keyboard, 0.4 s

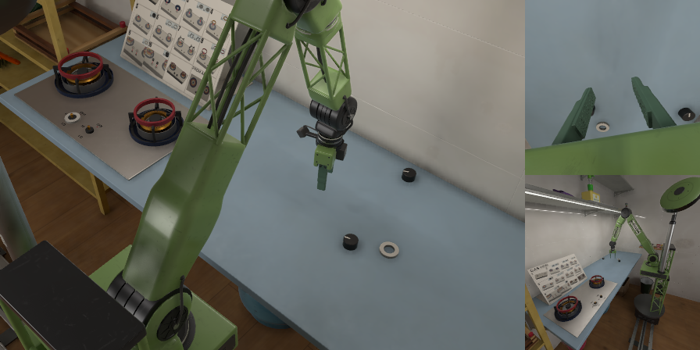R 174 1103 1119, 0 100 0, 35 0 94, 62. Base. Camera 2077, 0 70 72, 100 0 0

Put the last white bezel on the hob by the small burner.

B -2 -74 -8.8
